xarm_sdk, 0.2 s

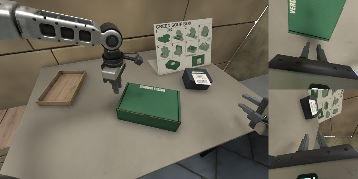R 472 -352 127, 92 10 -37, 37 4 93, 30. L 440 148 139, 0 0 -100, -100 5 0, 25. Base. Head 11 46. Camera 119 15 478, 68 13 -72, 19 -98 0
right.set_servo_cartesian([472.4, -352.5, 126.9, 111.8, 0.0, 96.0])
right.set_gripper_position(233)
left.set_servo_cartesian([439.6, 147.7, 138.6, 179.9, 0.1, -92.9])
left.set_gripper_position(190)
base.move(0.0, 0.0, 0.0)
head.move(10.9, 45.8)

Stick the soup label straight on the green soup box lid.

right.set_servo_cartesian([479.8, -343.4, 123.2, 111.1, 0.2, 96.1])
left.set_servo_cartesian([439.6, 147.6, 138.5, 179.9, 0.1, -92.9])
head.move(10.8, 45.6)
